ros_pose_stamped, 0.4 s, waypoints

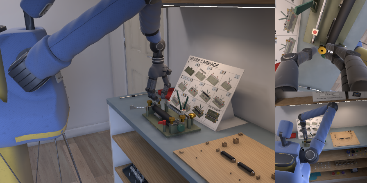R 638 -6 99, 1 1 -100, -88 -47 -1, 24, tips 0 -24 177, 15 23 178, -15 23 178. Base. Camera 323 -1454 597, 13 94 -30, 99 -15 -5
pose: {position: {x: 0.6377, y: -0.0059, z: 0.0986}, orientation: {x: -0.856, y: 0.517, z: -0.001, w: 0.006}}
gripper: {position: 0.0243}
thumb: {thumb_x: 0.0000, thumb_y: -0.0240, thumb_z: 0.1766}
index: {index_x: 0.0152, index_y: 0.0229, index_z: 0.1779}
middle: {middle_x: -0.0152, middle_y: 0.0226, middle_z: 0.1781}
base: {forward: 0.0000, left: 0.0000, turn_left: 0.000}

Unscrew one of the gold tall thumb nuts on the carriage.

pose: {position: {x: 0.6379, y: -0.0090, z: 0.0986}, orientation: {x: -0.578, y: 0.816, z: 0.000, w: 0.002}}
thumb: {thumb_x: 0.0000, thumb_y: -0.0232, thumb_z: 0.1765}
index: {index_x: 0.0152, index_y: 0.0226, index_z: 0.1778}
middle: {middle_x: -0.0152, middle_y: 0.0225, middle_z: 0.1781}
base: {forward: 0.0001, left: 0.0008, turn_left: 0.000}
